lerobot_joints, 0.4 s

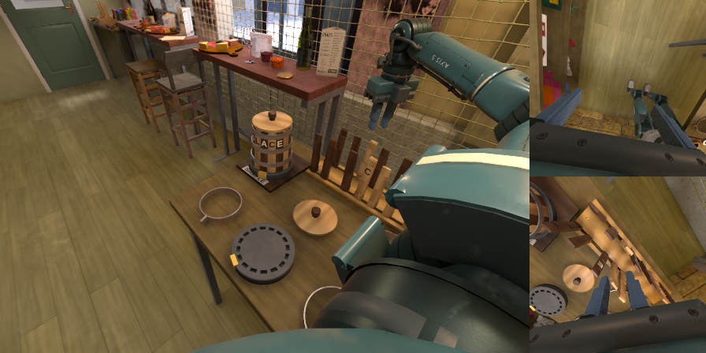R joints 100 96 -88 73 -95 101 6, 301 -674 1109, 0 0 -100, -48 -88 0, 26. L joints -6 125 22 95 126 -100 17, 371 412 1297, 0 0 -100, 0 -100 0, 110. Torso joints 487. Base. Head -43 41. Camera 91 -57 1422, 55 -51 -66, -68 -73 0
{"right_j1.pos": 100.4, "right_j2.pos": 96.0, "right_j3.pos": -88.3, "right_j4.pos": 73.4, "right_j5.pos": -94.6, "right_j6.pos": 101.1, "right_j7.pos": 5.8, "right_grip.pos": 24, "left_j1.pos": -5.6, "left_j2.pos": 124.5, "left_j3.pos": 22.4, "left_j4.pos": 94.7, "left_j5.pos": 126.1, "left_j6.pos": -100.1, "left_j7.pos": 16.7, "left_grip.pos": 100, "t1.pos": 486.6, "forward.pos": 0.0, "left.pos": 0.0, "turn_left.pos": 0.0, "pan.pos": -43.0, "tilt.pos": 41.2}

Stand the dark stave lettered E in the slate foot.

{"right_j1.pos": 97.1, "right_j2.pos": 97.2, "right_j3.pos": -90.3, "right_j4.pos": 82.4, "right_j5.pos": -91.9, "right_j6.pos": 96.4, "right_j7.pos": -8.2, "right_grip.pos": 24, "left_j1.pos": -5.6, "left_j2.pos": 124.6, "left_j3.pos": 22.5, "left_j4.pos": 94.5, "left_j5.pos": 126.2, "left_j6.pos": -100.2, "left_j7.pos": 16.6, "left_grip.pos": 100, "t1.pos": 485.1, "forward.pos": 0.0, "left.pos": 0.1, "turn_left.pos": 0.0, "pan.pos": -42.9, "tilt.pos": 41.2}
